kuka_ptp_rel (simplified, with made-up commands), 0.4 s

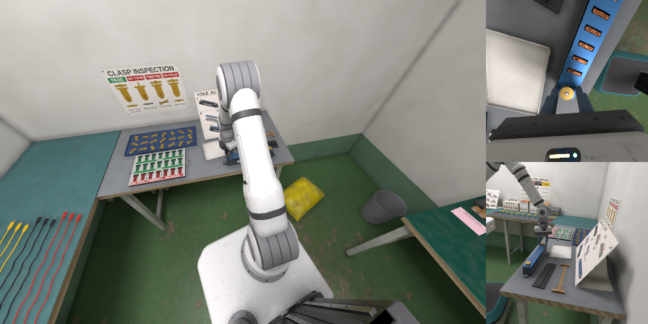R joints 9 43 103 0 35 -113, 591 -84 72, 0 0 -100, -97 -24 0, 34. Torso joints 540. Camera -7 117 766, 57 -28 -77, -44 -90 0

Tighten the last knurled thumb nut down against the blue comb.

PTP_REL {A1 0.11, A2 -0.09, A3 0.02, A4 0.00, A5 0.08, A6 -0.73}
GRIP(20.9)
